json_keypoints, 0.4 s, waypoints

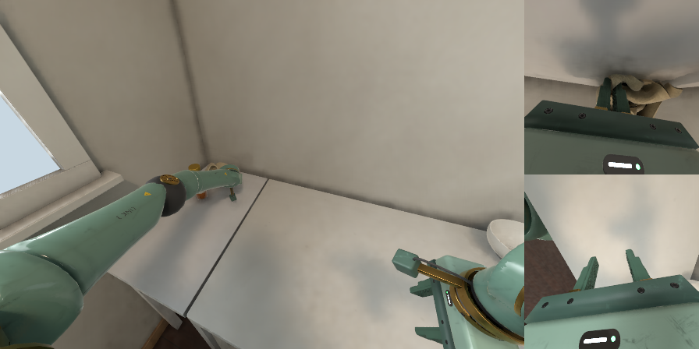R 384 -187 181, 24 0 -97, 97 1 24, 50. L 755 440 18, 60 45 -66, -49 86 14, 6. Base. Head 22 36. Camera 182 33 551, 75 30 -59, 37 -93 0
{"right": {"points": [354.4, -186.3, 297.2, 349.6, -187.0, 172.3, 417.6, -186.2, 189.3]}, "left": {"points": [682.7, 386.1, 97.2, 748.6, 451.5, 20.1, 761.3, 429.1, 16.4]}, "base": [0.0, 0.0, 0.000], "head": [0.382, 0.629]}

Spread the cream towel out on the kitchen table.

{"right": {"points": [354.8, -186.3, 297.1, 350.0, -186.9, 172.2, 418.0, -186.2, 189.2]}, "left": {"points": [681.5, 390.1, 96.5, 746.5, 455.5, 18.6, 759.4, 433.0, 14.8]}, "base": [0.2, 0.0, 0.000], "head": [0.381, 0.631]}
